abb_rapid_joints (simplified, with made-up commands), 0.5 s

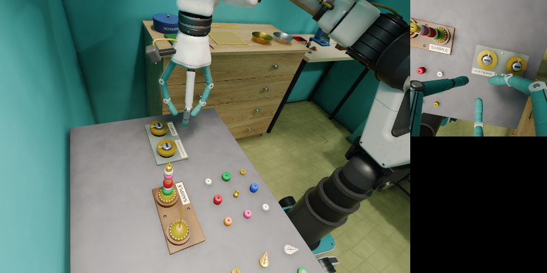R joints 116 45 -101 113 105 -88 166, 558 -164 153, 0 0 -100, -16 -99 0, 40, tips 0 -27 199, 23 13 199, -23 13 199. Torso joints 283. Base. Camera 662 234 493, -28 -66 -70, -96 25 15
MoveAbsJ [116.4,44.5,-101.0,113.4,105.0,-88.0,166.1], v10, fine, tool0;
g_MoveTo 40.1;
Set_thumb [0.0,-26.6,199.4];
Set_index [22.8,13.3,199.3];
Set_middle [-22.9,13.0,199.3];
Set_torso [283.1];
Set_base [0.0,0.0,0.0];

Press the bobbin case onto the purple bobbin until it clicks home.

Stop;
